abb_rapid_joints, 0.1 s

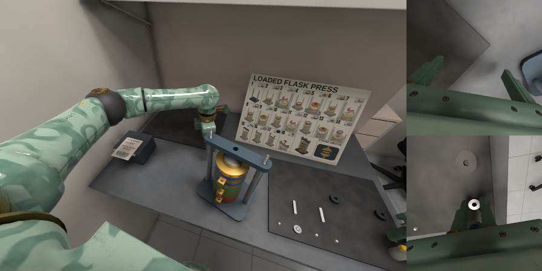R joints 94 72 -112 98 -116 78 -4, 430 -437 37, 0 0 -100, 15 -99 0, 20. L joints 82 32 -88 80 109 -101 23, 542 192 63, 0 2 -100, -83 -55 -1, 110. Torso joints 359. Base. Camera 134 31 537, 64 27 -72, 39 -92 0
T_ROB_R: MoveAbsJ [94.1,71.5,-112.3,97.5,-116.4,78.3,-4.0], vmax, fine, tool0;
T_ROB_R: g_MoveTo 20.5;
T_ROB_L: MoveAbsJ [82.0,31.9,-87.8,79.7,109.4,-100.5,22.9], vmax, fine, tool0;
T_ROB_L: g_MoveTo 109.9;
Set_torso [359.4];
Set_base [0.0,0.0,0.0];

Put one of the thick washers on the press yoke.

T_ROB_R: MoveAbsJ [98.2,71.7,-111.9,101.4,-117.4,83.8,-2.1], vmax, fine, tool0;
T_ROB_R: g_MoveTo 0.0;
T_ROB_L: MoveAbsJ [81.8,31.8,-87.8,79.4,109.2,-100.4,22.6], vmax, fine, tool0;
Set_torso [360.6];
Set_base [0.0,-0.2,0.0];
